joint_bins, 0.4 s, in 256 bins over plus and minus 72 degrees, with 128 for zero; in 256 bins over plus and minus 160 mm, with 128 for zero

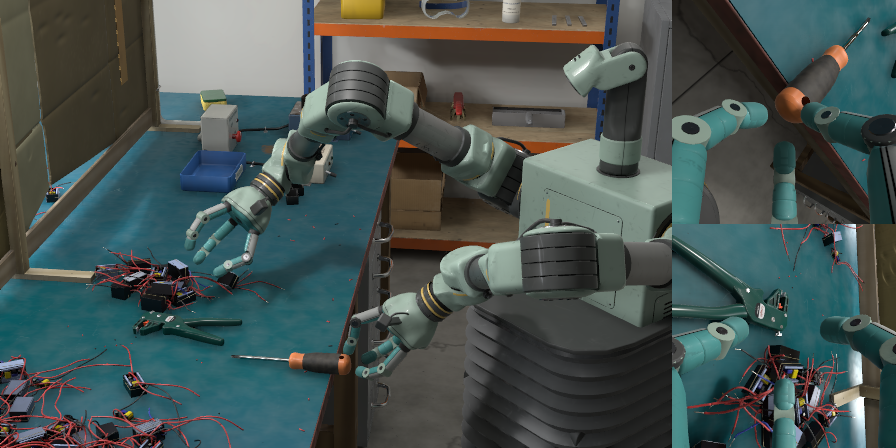R joints 126 5 121 118 95 90 82, 519 -487 112, 82 0 -57, 29 -87 41, 60, tips 0 -38 147, 33 19 146, -33 19 147. L joints 109 4 -114 123 -156 61 78, 430 -152 32, 45 -54 -71, 45 -54 71, 30, tips 0 23 146, 20 -11 146, -20 -11 147. Torso joints 152. Camera 1398 1081 949, -55 -74 -40, -80 60 0

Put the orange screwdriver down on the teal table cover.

128 128 128 128 128 128 128 108 128 128 128 128 128 128 128 128 128 129 126 127 123 132 123 128 53 128 128 128 128 128 128 128 128 128 128
